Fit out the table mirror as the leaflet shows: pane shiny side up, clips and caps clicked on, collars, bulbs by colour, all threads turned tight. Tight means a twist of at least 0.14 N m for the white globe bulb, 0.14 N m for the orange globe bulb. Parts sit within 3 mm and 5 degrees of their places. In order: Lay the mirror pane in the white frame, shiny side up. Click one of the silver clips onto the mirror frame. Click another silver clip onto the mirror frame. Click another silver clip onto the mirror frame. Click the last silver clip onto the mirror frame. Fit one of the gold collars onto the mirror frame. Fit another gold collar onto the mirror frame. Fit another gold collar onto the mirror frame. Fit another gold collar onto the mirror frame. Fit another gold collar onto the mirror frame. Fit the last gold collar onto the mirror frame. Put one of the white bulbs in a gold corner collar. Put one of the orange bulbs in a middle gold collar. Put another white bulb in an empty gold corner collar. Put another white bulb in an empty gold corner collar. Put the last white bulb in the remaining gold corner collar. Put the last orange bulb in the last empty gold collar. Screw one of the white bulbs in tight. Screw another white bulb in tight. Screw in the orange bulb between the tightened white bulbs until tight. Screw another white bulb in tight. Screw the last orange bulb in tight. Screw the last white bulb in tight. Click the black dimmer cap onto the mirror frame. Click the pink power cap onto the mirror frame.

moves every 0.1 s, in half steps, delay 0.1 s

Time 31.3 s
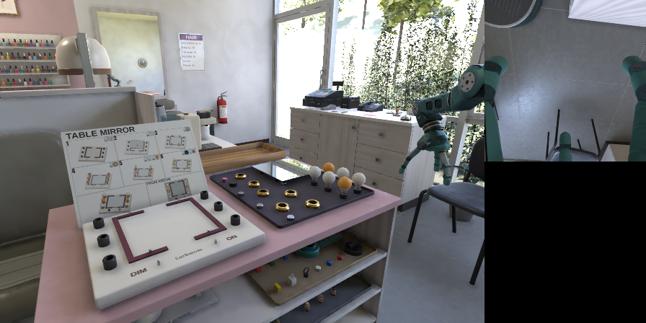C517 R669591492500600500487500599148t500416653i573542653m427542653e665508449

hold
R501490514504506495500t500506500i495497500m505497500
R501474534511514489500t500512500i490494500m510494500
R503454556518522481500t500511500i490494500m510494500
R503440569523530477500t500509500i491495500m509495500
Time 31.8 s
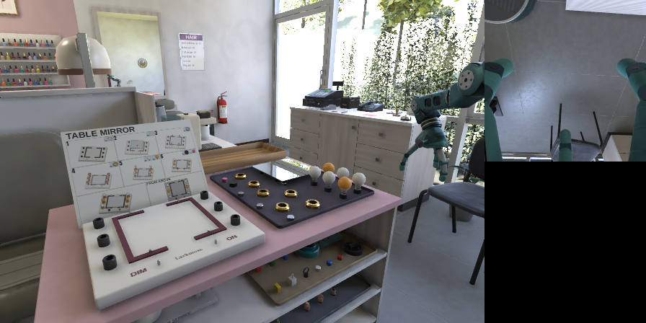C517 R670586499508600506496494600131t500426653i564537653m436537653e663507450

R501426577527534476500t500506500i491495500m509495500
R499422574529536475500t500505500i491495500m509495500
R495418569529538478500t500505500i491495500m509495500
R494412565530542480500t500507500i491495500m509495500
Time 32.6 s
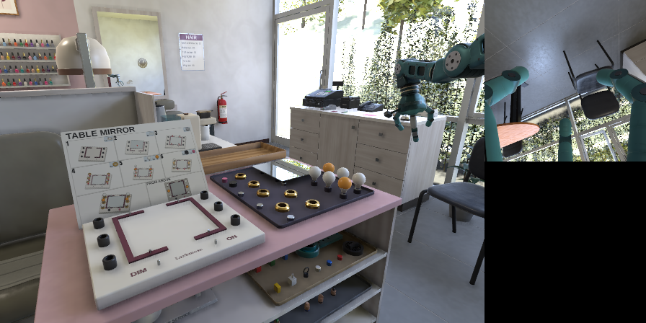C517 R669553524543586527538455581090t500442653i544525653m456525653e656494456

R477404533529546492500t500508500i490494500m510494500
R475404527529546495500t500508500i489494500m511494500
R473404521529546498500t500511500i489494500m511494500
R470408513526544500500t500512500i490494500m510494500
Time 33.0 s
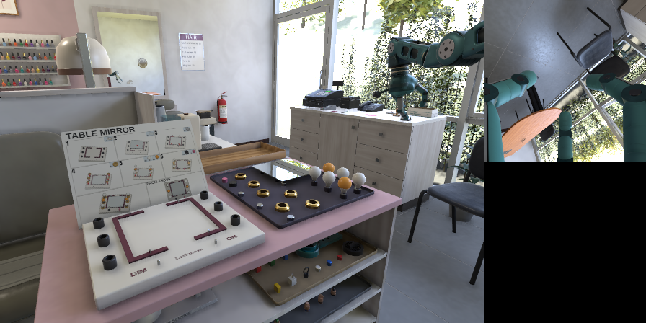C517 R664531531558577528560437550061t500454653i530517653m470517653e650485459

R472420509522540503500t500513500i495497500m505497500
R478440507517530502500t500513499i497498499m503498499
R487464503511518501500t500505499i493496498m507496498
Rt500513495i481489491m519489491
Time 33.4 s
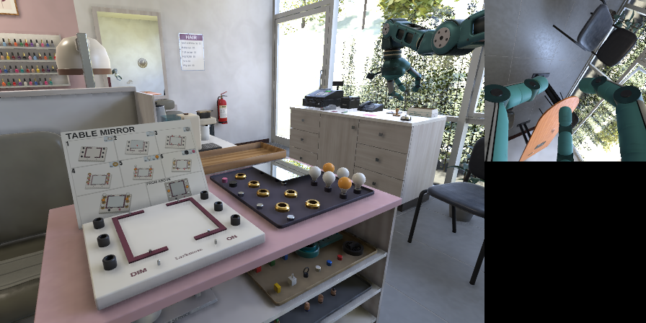C517 R660518532562575524569433528042t500468653i524514653m476514653e648479460

Rt500504500i500500501m500500501
R500500500500500500500t500508498i494497497m506497497
R500500500t500498502i510506504m490506504
hold
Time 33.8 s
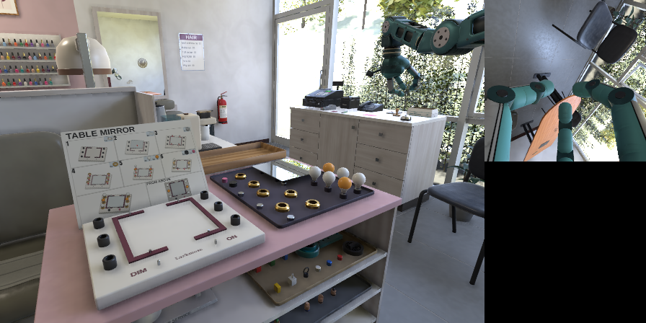C517 R659517532562574524570433526025t500476651i516509650m484509650e647479460

B500500502
Rt500498501 B500500507
B500500515
B500500524
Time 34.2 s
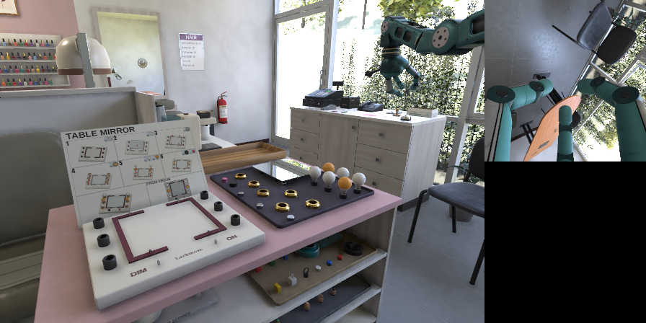C517 R656517532562575525569433527038t500473652i523513652m477513652e645479460

R497500500 B500500532
B500500539
B500500545
R497498499 B500500552
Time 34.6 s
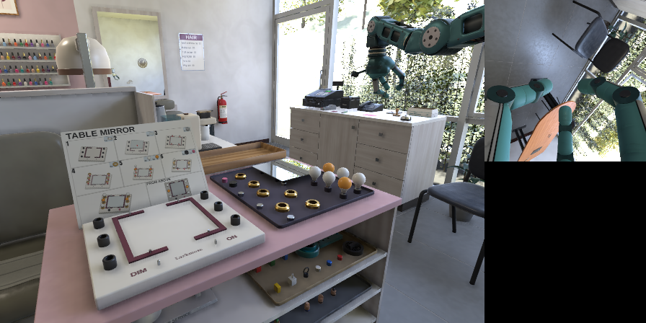C517 R641518531559575530567433533038t500473652i523513652m477513652e638479458

B500500558
R497500499 B500500564
B500500569
B500500575
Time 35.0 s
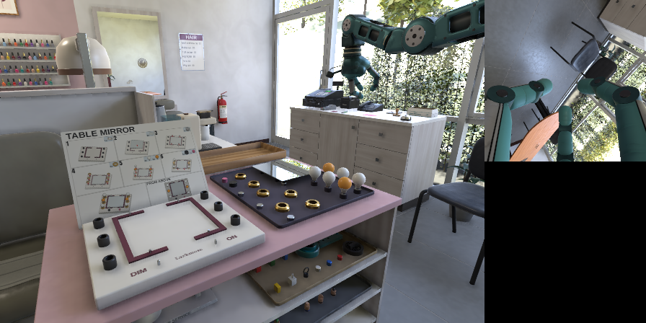C517 R612518524554575540560433544038t500473652i523513652m477513652e622479453

B500500579
B500500582
B500500584
B500500586
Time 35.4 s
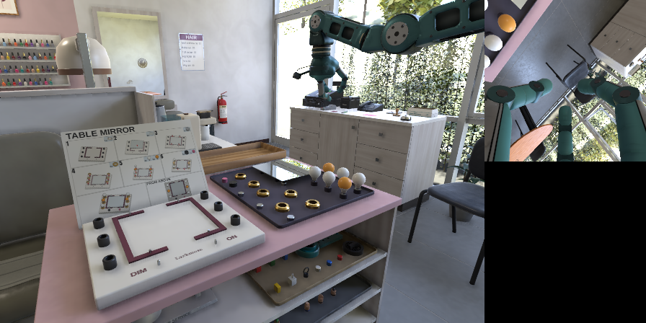C517 R571518505542574552547433558038t500473652i523513652m477513652e597479437

B500500588
R500500498 B500500590
B500500590
B500500589
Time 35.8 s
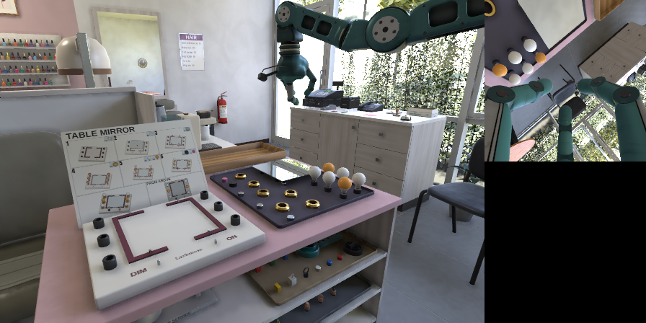C517 R537518477527574561531433568038t500473652i523513652m477513652e580479418

R500498500 B500500588
B500500585
B500500583
B500500579
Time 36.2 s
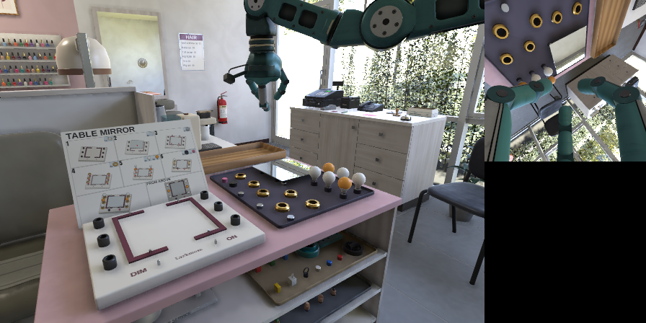C517 R515517447514574565516433573038t500473652i523513652m477513652e570479401

B500500576
B500500570
R502500501 B500500565
B500500559
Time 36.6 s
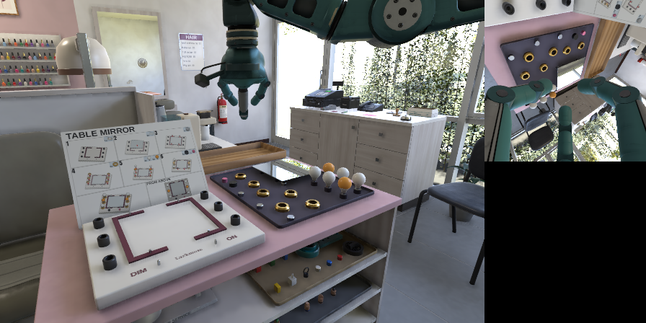C517 R499517414500574567500433574038t500473652i523513652m477513652e563479380

R501500503 B500500553
R500500503 B500500547
B500500540
B500500533
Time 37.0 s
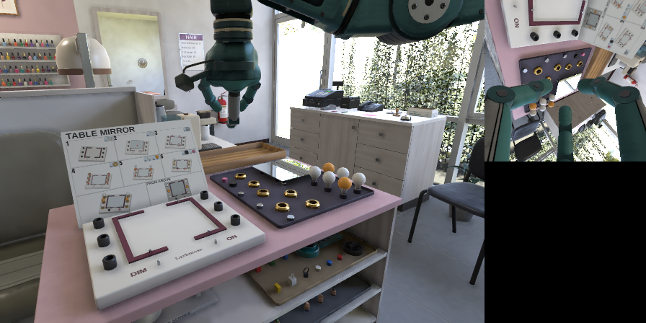C517 R493517389490574566489433574038t500473652i523513652m477513652e561479364

R500500503 B500500525
B500500517
R502500504 B500500509
B503500503
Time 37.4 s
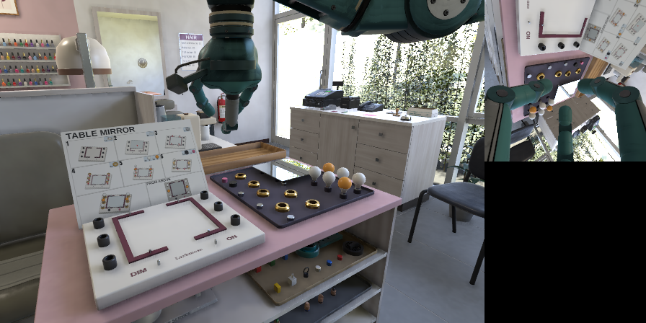C517 R491517377485574565484433573038t500473652i523513652m477513652e561479355

R500500503 B512500500
B524500499
B537500499
B549500500
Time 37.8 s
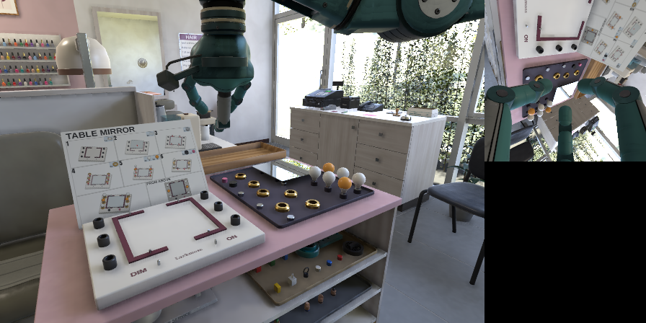C517 R484517378485574565484433573038t500473652i523513652m477513652e552479356

B558500500
B564500500
B567500500
B568500500
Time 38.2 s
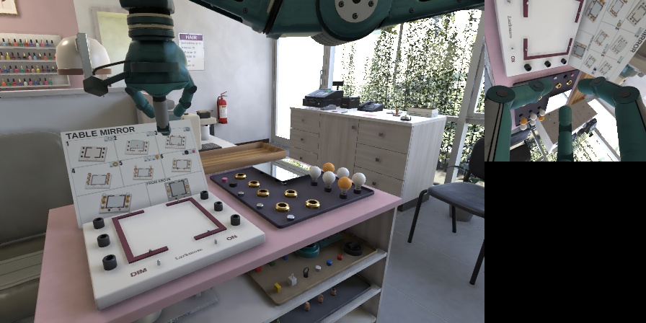C517 R457518378485574565484433573038t500473652i523513652m477513652e527479356

B565500500
B560500499
B552500500
B542500500
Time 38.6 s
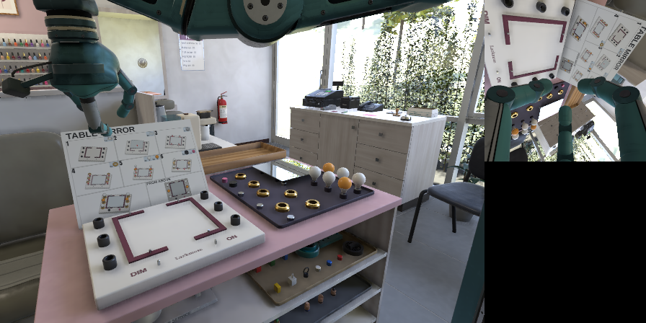C517 R432518379486575565484433573038t500473652i523513652m477513652e502479356

B530500500
B517500500
B505500498
B500500491
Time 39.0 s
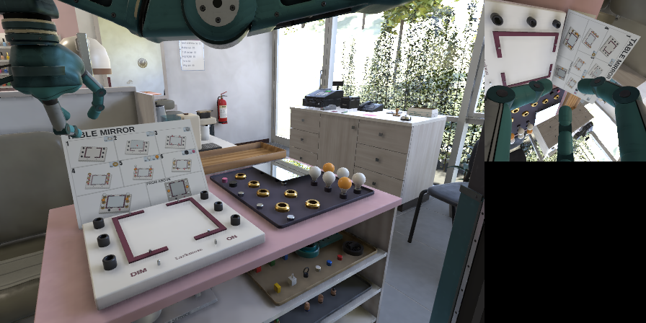C517 R423518379486575565484433573038t500473652i523513652m477513652e494479356

B499500481
B500500469
R496504504 B500500459
R495504506 B500500450
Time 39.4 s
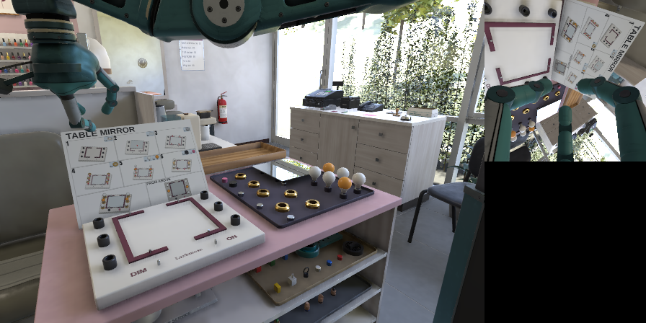C517 R427517392490574566490433574038t500473652i523513652m477513652e494479364

B500500442
B500500435
R506496502 B500500429
B500500423
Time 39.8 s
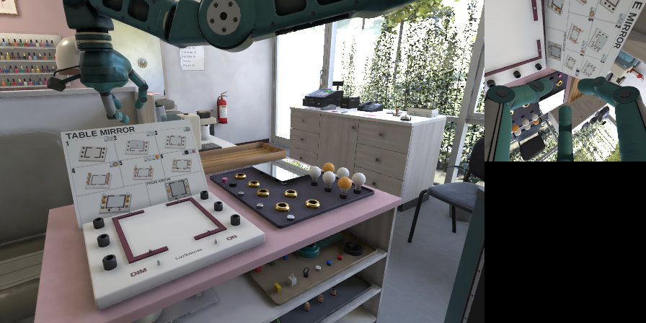C517 R435517422502574567503433574038t500473652i523513652m477513652e497479383

B500500418
B500500416
R499500502 B500500414
R502500501500502500500 B500500415
